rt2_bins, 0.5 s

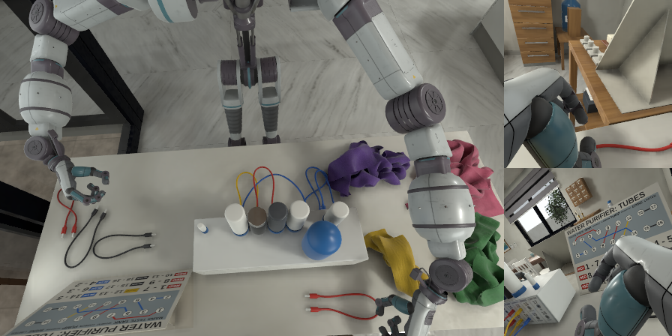R 474 -481 182, 9 90 -43, 99 -1 17, 11, tips 24 36 133, 26 81 135, 8 54 93. L 893 349 50, 0 -59 -81, -100 1 -1, 11, tips 24 -36 134, 26 -81 135, 9 -55 93. Base. Camera 806 22 970, -43 -3 -90, 4 100 -5

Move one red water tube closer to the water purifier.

0 128 128 128 128 128 128 231 128 128 128 128 128 128 128 128 128 126 107 107 130 127 105 230 128 128 128 128 128 128 128 128 128 128 128 128
